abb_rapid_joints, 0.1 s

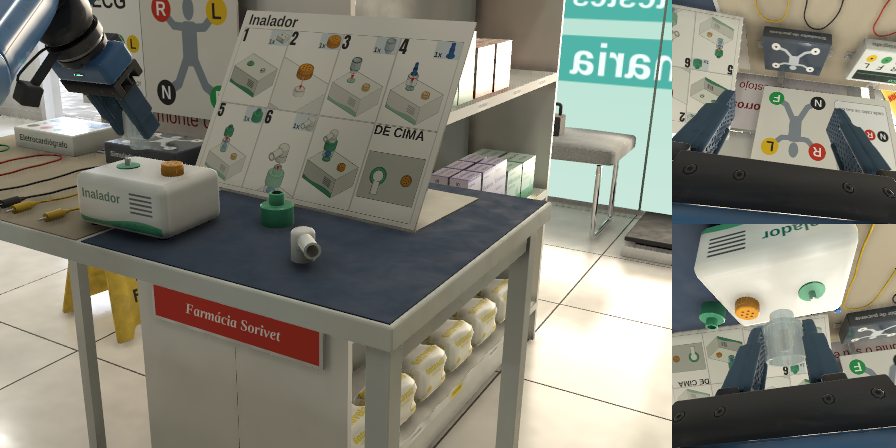R joints -21 -9 119 -19 -80 31, 475 -137 142, 56 -12 -82, 20 98 -1, 38. L joints -17 20 113 0 -98 0, 601 54 295, 55 -17 -82, 29 96 0, 94. Torso joints 805. Camera -388 -746 349, 89 34 -32, 35 -94 0
T_ROB_R: MoveAbsJ [-21.5,-9.4,118.9,-18.9,-79.7,31.0], vmax, fine, tool0;
T_ROB_R: g_MoveTo 37.8;
T_ROB_L: MoveAbsJ [-17.2,20.1,112.8,0.1,-97.8,0.1], vmax, fine, tool0;
T_ROB_L: g_MoveTo 94.0;
Set_torso [804.8];

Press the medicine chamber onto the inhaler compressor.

T_ROB_R: MoveAbsJ [-23.4,-6.9,115.1,-17.2,-77.2,29.1], vmax, fine, tool0;
T_ROB_R: g_MoveTo 28.0;
T_ROB_L: MoveAbsJ [-17.2,20.1,112.9,0.1,-97.9,0.2], vmax, fine, tool0;
